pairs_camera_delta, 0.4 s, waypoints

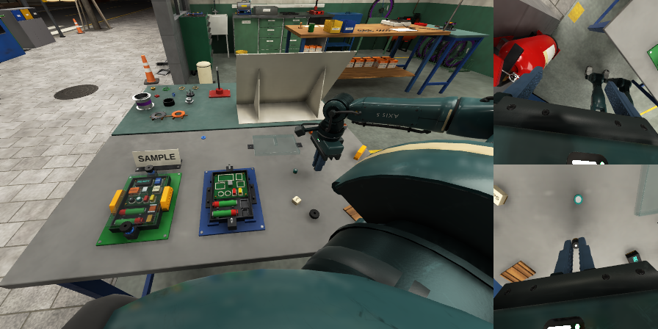R 239 3 618, 0 72 69, -11 -69 72, 12. L -568 185 156, 0 72 69, 80 -42 43, 110. Base. Head -37 44. Camera 479, 0 -72 -69

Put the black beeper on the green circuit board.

R: position x=-96 y=-1 z=-43 rotation rx=-0.1 ry=+0.1 rz=-0.1 grip=-12 | L: position x=+0 y=+0 z=+0 | base forward=+0 left=+0 turn_left=+0.0
